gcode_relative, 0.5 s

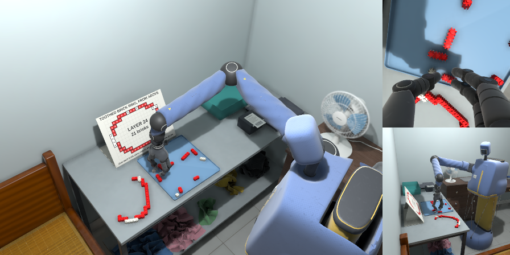R 768 16 835, -2 1 -100, -100 -3 2, 23, tips 0 -24 176, 15 22 178, -15 22 178. Base. Camera -61 921 2320, 41 -59 -69, -80 -60 3

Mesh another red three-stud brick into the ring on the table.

G91 G1 X1.5 Y-73.5 Z1.3 A-0.4 B0.4 C-15.6 S22.9
